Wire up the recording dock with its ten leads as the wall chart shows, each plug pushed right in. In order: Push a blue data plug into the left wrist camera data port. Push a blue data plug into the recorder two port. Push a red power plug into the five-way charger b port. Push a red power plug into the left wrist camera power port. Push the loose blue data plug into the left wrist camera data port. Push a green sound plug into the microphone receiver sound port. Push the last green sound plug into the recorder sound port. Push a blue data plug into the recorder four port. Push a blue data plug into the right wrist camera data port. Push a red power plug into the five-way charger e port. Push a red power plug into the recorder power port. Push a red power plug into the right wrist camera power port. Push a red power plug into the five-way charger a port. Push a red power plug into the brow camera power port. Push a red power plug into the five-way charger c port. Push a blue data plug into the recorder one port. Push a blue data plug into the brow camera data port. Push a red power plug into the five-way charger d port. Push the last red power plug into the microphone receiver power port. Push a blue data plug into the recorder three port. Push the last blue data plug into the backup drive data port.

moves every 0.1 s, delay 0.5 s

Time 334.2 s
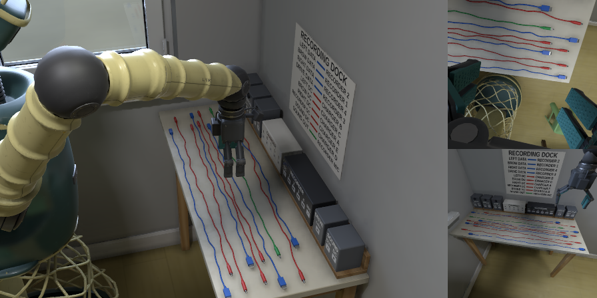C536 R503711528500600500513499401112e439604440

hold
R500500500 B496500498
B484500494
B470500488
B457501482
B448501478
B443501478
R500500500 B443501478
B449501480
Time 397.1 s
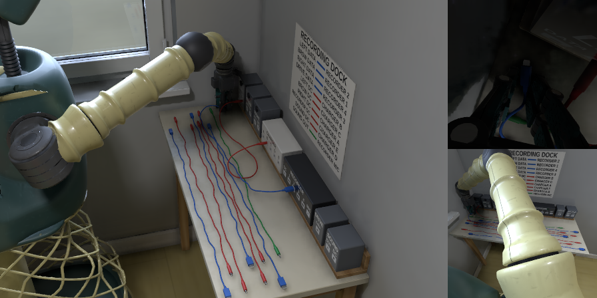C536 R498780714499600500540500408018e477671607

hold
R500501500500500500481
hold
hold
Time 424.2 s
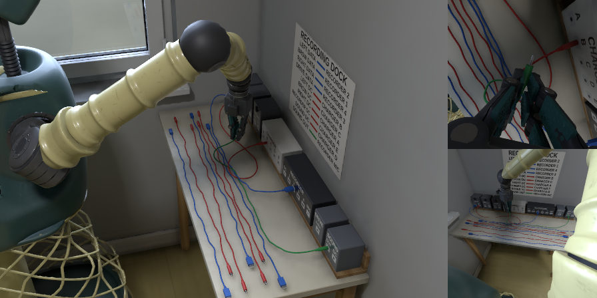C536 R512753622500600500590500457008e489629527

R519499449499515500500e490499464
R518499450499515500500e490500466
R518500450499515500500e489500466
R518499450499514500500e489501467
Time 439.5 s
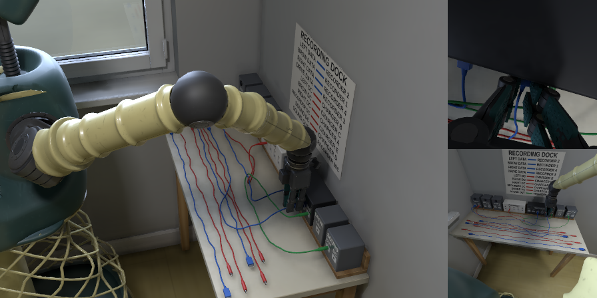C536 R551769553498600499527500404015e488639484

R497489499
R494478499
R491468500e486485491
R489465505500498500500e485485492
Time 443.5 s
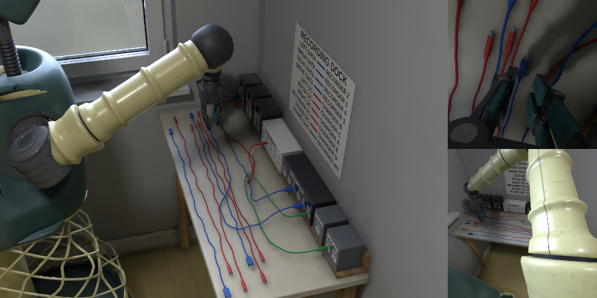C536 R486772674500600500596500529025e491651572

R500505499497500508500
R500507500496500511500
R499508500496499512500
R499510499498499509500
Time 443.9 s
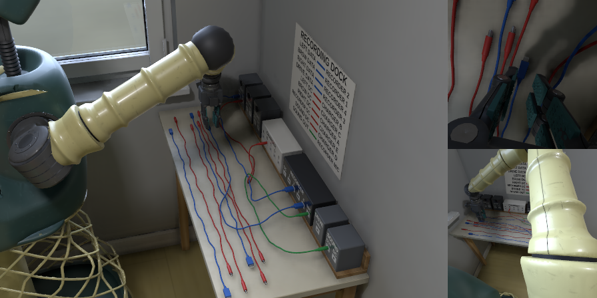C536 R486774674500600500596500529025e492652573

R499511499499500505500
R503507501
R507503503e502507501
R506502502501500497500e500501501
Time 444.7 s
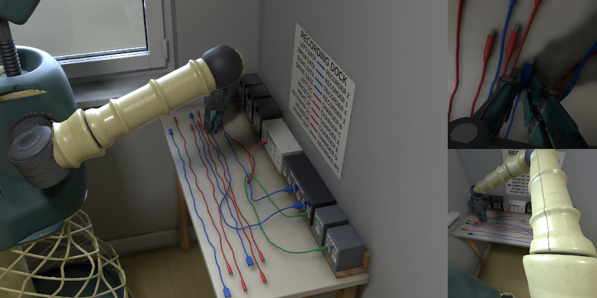C536 R487779674481598494594520529016e498665572

R498502500502500494500
R499502500501500497500
R499502500500500498500
hold
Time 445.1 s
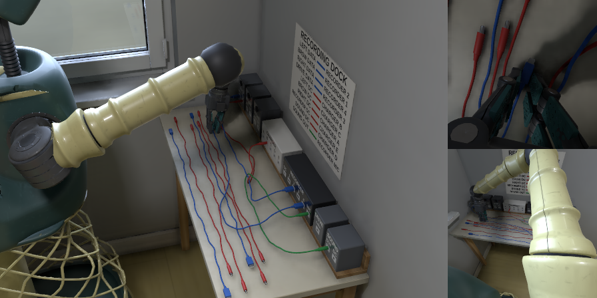C536 R489780674489599497595511529016e496662573

hold
hold
R500502500500500500492
R500502500500500500492
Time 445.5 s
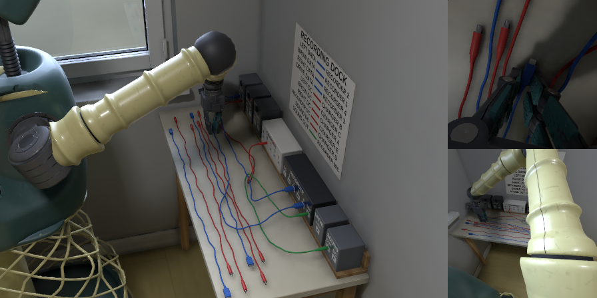C536 R488780674499600500596501529016e493656575

R500502500500500501492
R500501500500500501494
R500501500500500500494
R499501500500500500494
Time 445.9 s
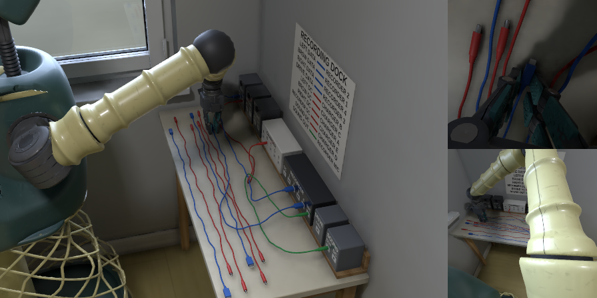C536 R488780674500600499596500529016e492656575

hold
hold
R500491500500501500500
R500481500500503500500
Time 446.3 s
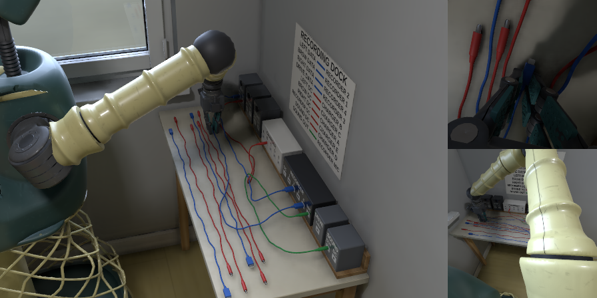C536 R488780674500600499596500529011e492656575

R500471500500508500500e496484491
R501469500500513500500
R503475500500517501500
R505484499500518501500
R507491498500518500500
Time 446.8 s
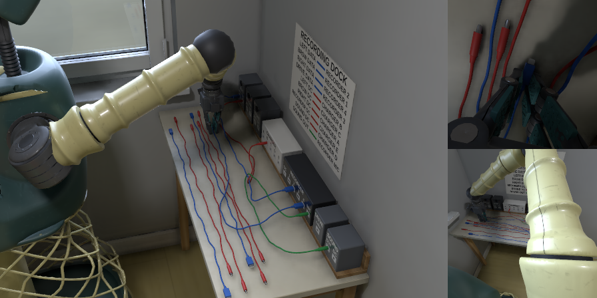C536 R488779674500600499596500529011e492655575

R509494498500518500500
R508496498500518500500e498495500
R509499498499518500500
R510500497500518500500
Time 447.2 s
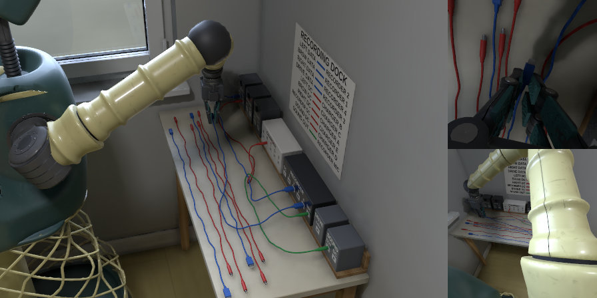C536 R488768674500600500599500511011e489647572

R509500498500517500500
R509499498500517500500
R509499498500518500500
R509500497500518500500e497496501
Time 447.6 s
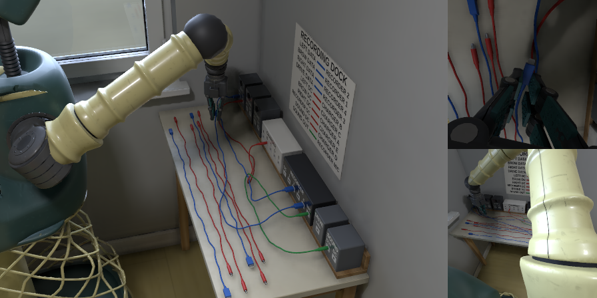C536 R492765673500600500599500484011e487643572

R509500497500518500500e498498501
R509500498500518500500e497497502
R509500498500518500500e495495503
R510500498500518499500e495495503
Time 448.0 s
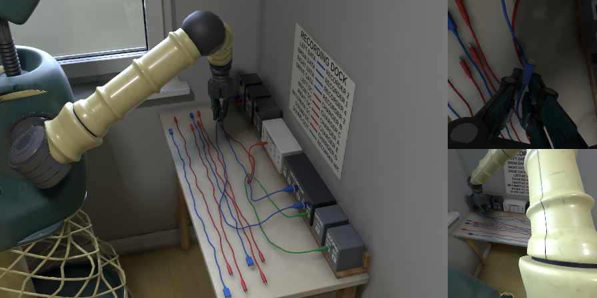C536 R496765672500600500591500459011e486641573

R510499498500518499500
R509499497500518500500
R509500497500518500500
R510501497500518500500
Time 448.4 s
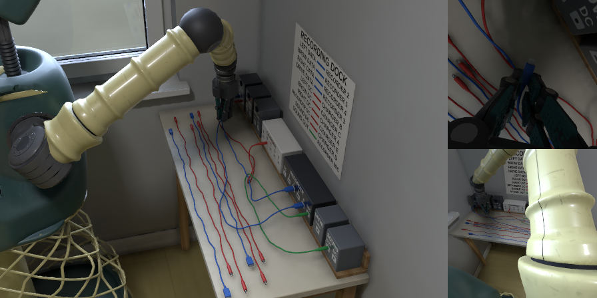C536 R500765671500600500576500436011e484640573

R511503496500517500500
R513507494500515500500
R515510493500511500500e505507500
R514509495500507500500e507509499
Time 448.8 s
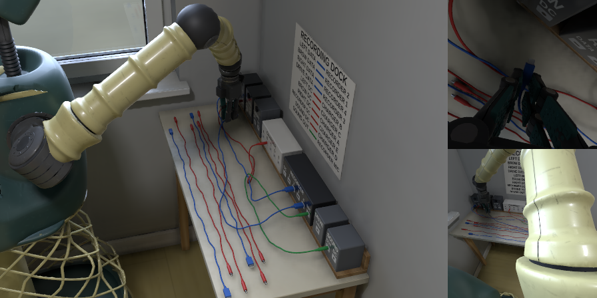C536 R504765670500600500556500417011e482638575

R512507498
R509503500500501500500
R505500501
R502499500
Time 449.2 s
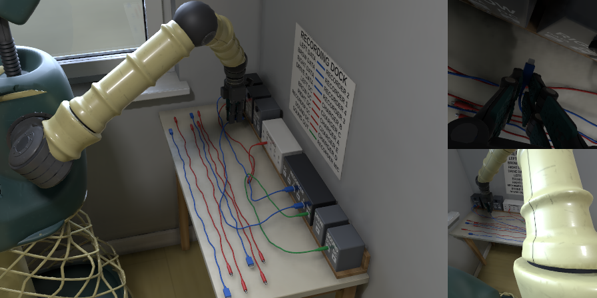C536 R509766668500600500534500406011e481637576

hold
hold
hold
R501500501
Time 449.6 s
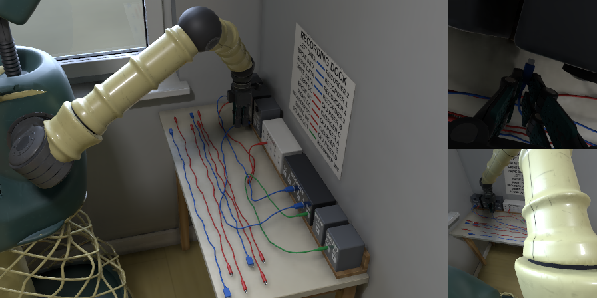C536 R514769667500600500527500404011e484640576

R503500501500501500500
R504501501
R505500502
R505500502
R504500502
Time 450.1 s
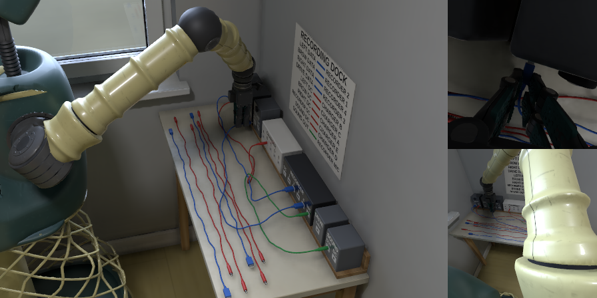C536 R515769667500600500527500404011e484640576

R504500501
R506500501
R507500502
R508500502500500499500
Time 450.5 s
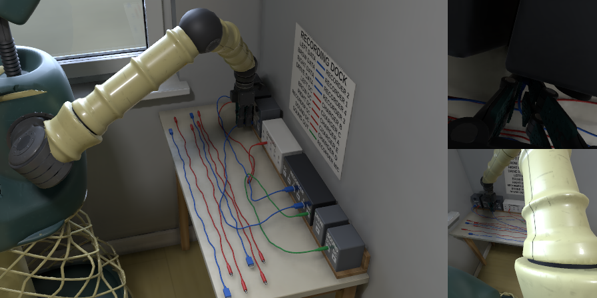C536 R517769668500600500526500404011e484641576

R509501502
R509501503
R508500502
hold
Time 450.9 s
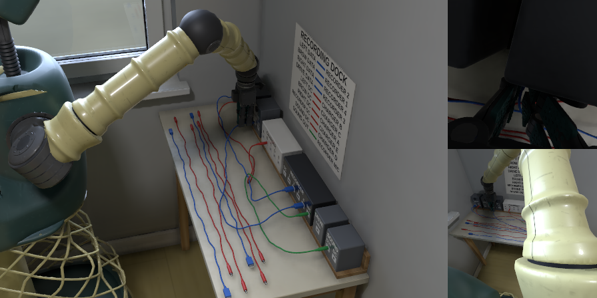C536 R518769668499600500526500404011e485642576

hold
R504500501
R500500500501500498510
hold
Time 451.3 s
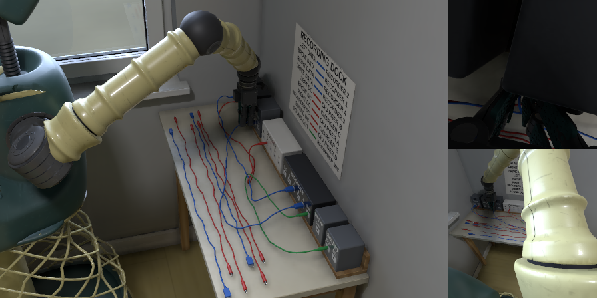C536 R519769668499600499526499404011e485643577

hold
hold
R498498500
R495489499
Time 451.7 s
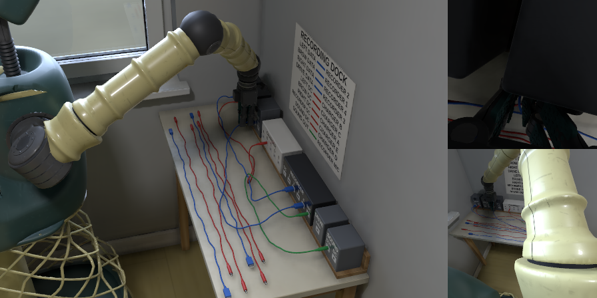C536 R519769668499600500526500404011e485643577

R490479499500498500500e495487492
R485476503500492500500e496488492
R482481508500486500500
R482490512500483500500
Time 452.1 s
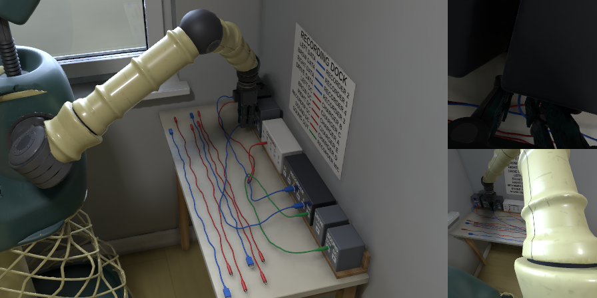C536 R519769668500600500526500404021e484642577

R483496513499481500500
R484498513499481500500
R484499512500481501500
R483500513500481501500e504508502
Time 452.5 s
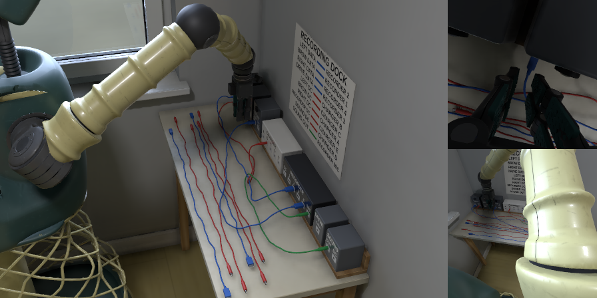C536 R514761669501600500534500406021e482638574

R484500513500481500500e504508503
R484499513500481500500
R483499513500481500500
R482500512500481500500
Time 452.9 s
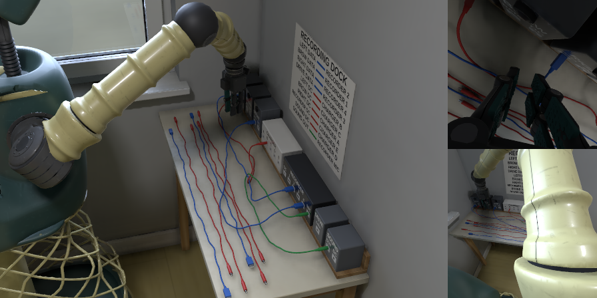C536 R507759674501600499559499419021e481637576

R482500512501481500500
R482500512501481500500
R482500512500481500500e502509506
R481501513500481500500
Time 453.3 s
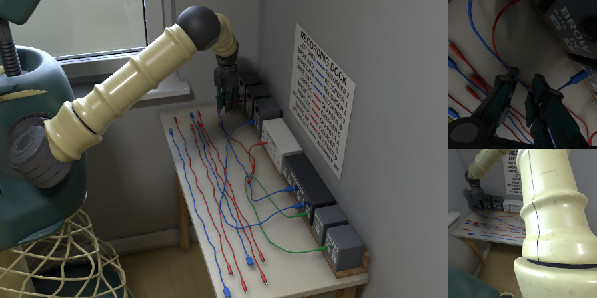C536 R500759680500600499579499439021e483640578

R482502512500481500500
R481502512500481500500
R481503512500481500500
R481507512500482500500
